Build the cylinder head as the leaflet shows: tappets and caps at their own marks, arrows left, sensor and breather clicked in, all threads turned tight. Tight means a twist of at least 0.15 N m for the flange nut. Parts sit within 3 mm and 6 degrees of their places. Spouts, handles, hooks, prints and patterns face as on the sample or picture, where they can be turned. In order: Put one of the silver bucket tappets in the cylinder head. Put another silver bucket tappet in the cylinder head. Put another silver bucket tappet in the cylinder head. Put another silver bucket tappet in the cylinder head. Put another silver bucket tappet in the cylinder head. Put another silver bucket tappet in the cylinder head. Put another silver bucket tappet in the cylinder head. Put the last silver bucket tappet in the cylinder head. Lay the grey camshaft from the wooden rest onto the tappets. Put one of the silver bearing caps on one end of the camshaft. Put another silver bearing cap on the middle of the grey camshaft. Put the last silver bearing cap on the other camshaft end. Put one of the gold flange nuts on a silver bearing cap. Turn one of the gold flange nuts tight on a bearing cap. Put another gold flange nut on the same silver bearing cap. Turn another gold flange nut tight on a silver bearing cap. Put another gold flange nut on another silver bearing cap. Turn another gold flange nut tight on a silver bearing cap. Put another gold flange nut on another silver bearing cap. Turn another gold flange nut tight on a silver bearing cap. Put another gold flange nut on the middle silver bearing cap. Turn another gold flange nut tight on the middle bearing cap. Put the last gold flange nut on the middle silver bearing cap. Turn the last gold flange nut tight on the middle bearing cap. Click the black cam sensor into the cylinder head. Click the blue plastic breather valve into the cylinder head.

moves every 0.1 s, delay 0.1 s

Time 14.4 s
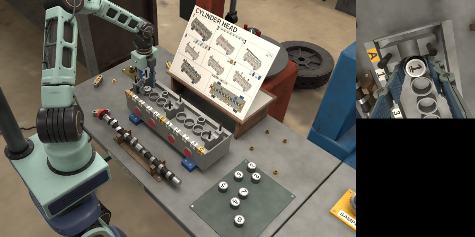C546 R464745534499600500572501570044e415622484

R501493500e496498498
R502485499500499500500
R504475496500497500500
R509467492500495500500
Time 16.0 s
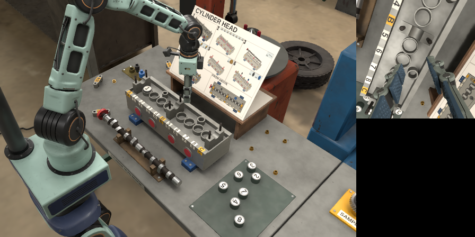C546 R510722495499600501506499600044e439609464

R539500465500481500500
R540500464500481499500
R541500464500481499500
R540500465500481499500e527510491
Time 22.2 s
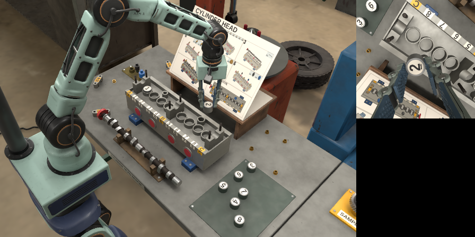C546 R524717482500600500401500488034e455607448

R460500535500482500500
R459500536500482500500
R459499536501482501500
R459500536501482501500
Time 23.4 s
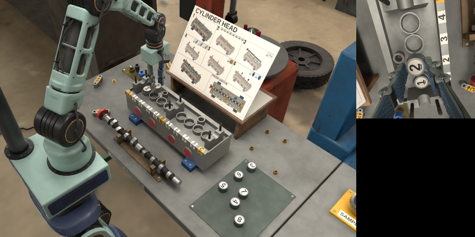C546 R476731522500600499434499425034e442609462

R493513506500497500500
R497506503
hold
hold
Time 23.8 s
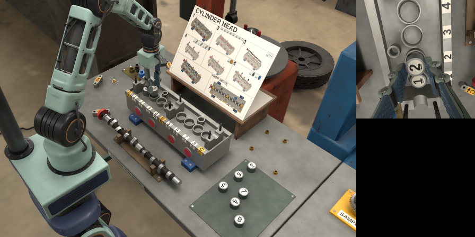C546 R472737526500600500438499421034e442611466

hold
hold
R500502500
R500505500500499500500
R500507500
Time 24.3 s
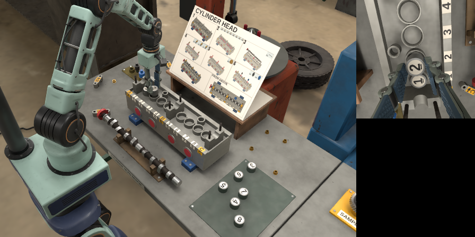C546 R472738526500600500438500422034e442612466

R500508500
R500509500
R500509499
R500508499
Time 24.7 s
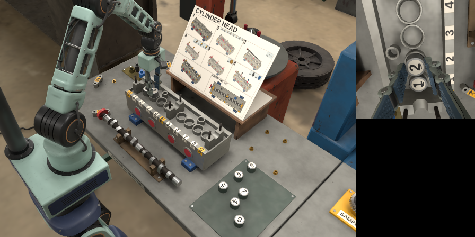C546 R472741526500600500439500421034e443613468

R500506500
R500505500
R500503500
hold
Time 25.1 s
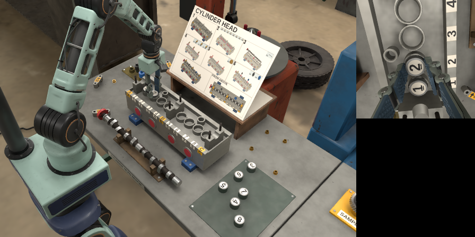C546 R472744526500600500439500421034e444614469

hold
R500500500500500500510
R500500500500500500509
hold
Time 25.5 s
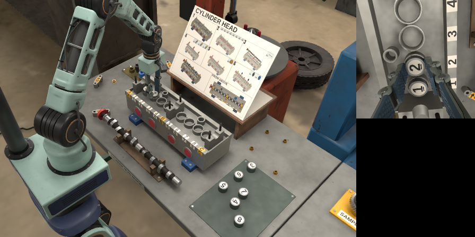C546 R472744526500600500439500421034e444614469

hold
R500497500
R501490499
R505480496500503500500
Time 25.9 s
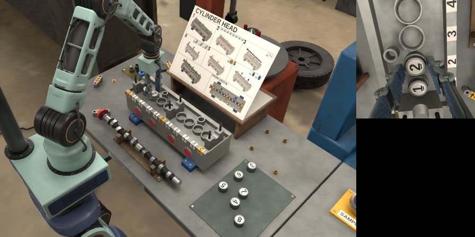C546 R472743526500600500439499421043e444614469

R511470492500507500500
R520466485500513500500
R529467479500519500500
R534473474500523501500
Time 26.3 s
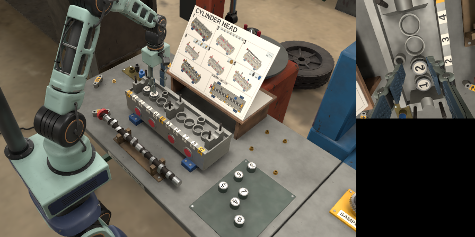C546 R479731521500600500428500431043e442609462

R536479472500524501500
R537486472500525500500
R537492473499524500500
R537497472499524500500e508502499
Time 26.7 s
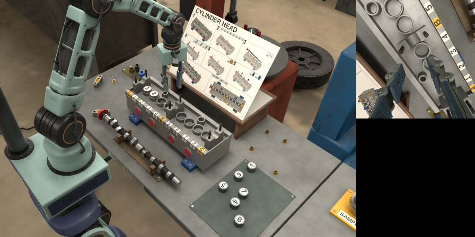C546 R494722509499600501408500461043e444606455

R537500472500525500500
R536500473500525499500
R537500472499524499500
R537500472499524500500
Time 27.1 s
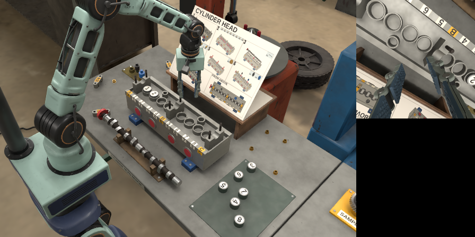C546 R508722499499600501400499493043e449607454

R537501472500524500500
R537500472500525499500
R537500472500525500500
R537501472500525500500
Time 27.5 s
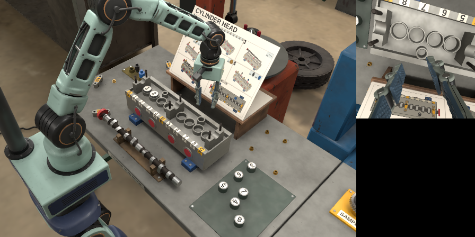C546 R526722486499600500406499534043e456610454

R537504472500524499500
R536509472500524499500
R537516472500524500500
R537524472500524500500
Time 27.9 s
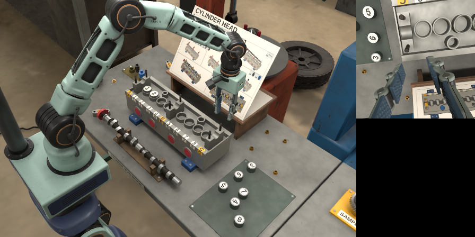C546 R543725474499600501425499566043e465616454

R535529474500523499500e528529504
R533533475500522499500e528531503
R531538477500520499500
R528542479500518499500
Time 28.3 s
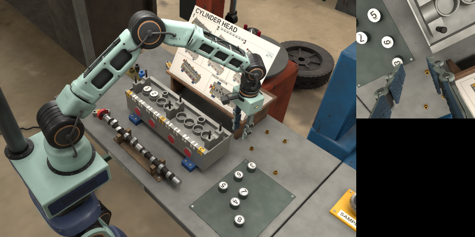C546 R558738463498600501451499587043e478629455

R524545482500516499500
R520543485500513499500
R515539489500510499500
R511531493500507499500
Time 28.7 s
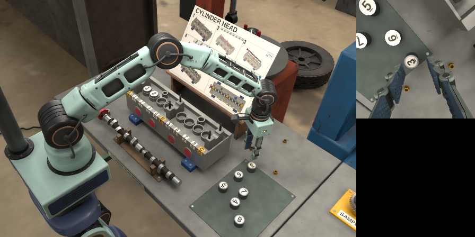C546 R567754456499600501470499595043e490644453

R506521496500504499500
R503511498500502499500
R501504499
hold
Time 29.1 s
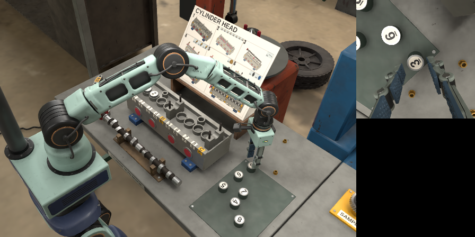C546 R570764454499600501478499597043e494652452

hold
R500503500
R500507500
R500511500500499500500
R501512500
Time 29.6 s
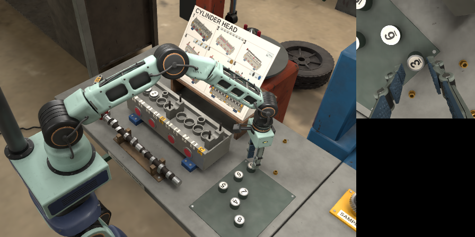C546 R570766454500600501478499597043e494653452

R501511500500499500500
R501509500
R500506500
R500503500
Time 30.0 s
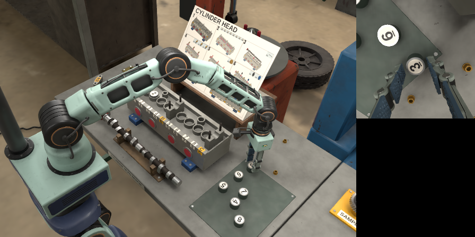C546 R571770454499600501476499597043e496656452

R500501500
R500501500500500500460
R500500500500500500460
R500500500500500500460
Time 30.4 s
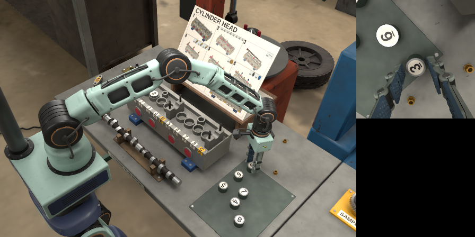C546 R571771453499600501476499597043e496657452

hold
hold
hold
hold
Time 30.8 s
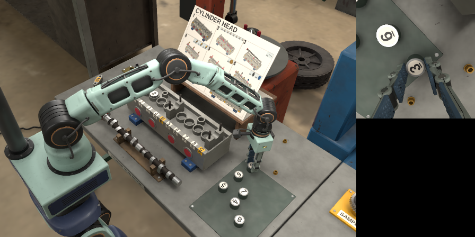C546 R571772453499600501476499597034e496657452

hold
R499496500
R499490501500499500500
R498481502
R496474503500498500500
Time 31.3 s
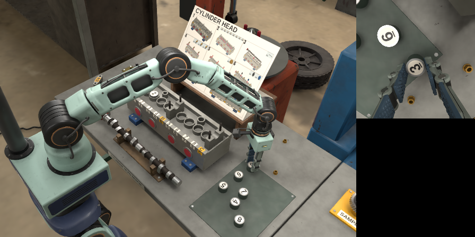C546 R571771453499600501476499597034e495655452

R492465506500495500500
R487459509500492500500
R481455513500489501500e478466508
R478454516499488501500e475466508
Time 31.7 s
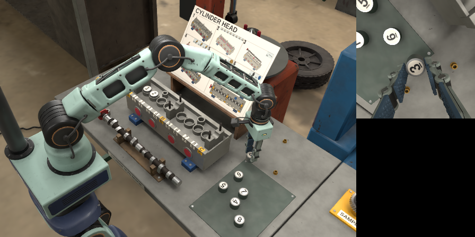C546 R567756456500600501469499595034e490644453

R478453517499487500500e474466504
R478454516500487501500e474468501
R477454516500487501500
R476456517500486501500
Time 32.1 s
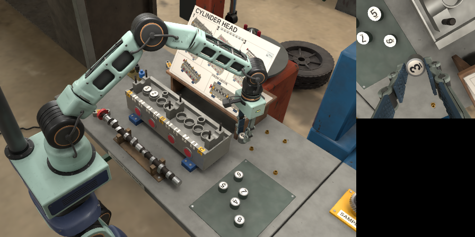C546 R557736463500600501451499587034e478629455

R474462520500484501500
R470470522500483501500
R465482526500480500500
R461491529500477500500
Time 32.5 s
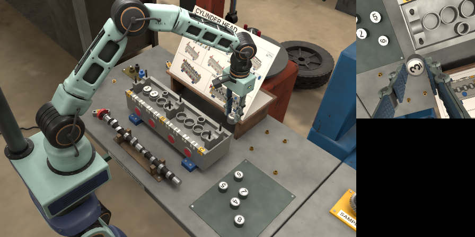C546 R546720471499600501433499574034e467617454

R459497530500476501500
R458499531500476501500
R458500531500475500500
R458500530500475500500
